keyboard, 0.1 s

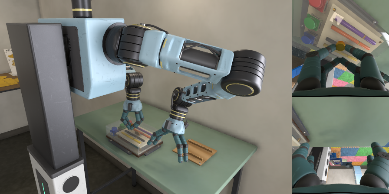R 78 480 682, -29 92 -28, 70 0 -71, 112, tips 19 -78 123, 19 78 124, -19 78 124, -19 -78 124. L -67 468 865, -5 100 -8, 96 3 -27, 17, tips 18 16 130, 19 -17 131, -19 -6 127, -19 5 127. Base. Camera 557, 0 35 94, 100 0 0

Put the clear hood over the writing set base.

L> x13 thumb 0 13 6 index -1 -24 13 middle 0 -12 6 ring 0 13 7
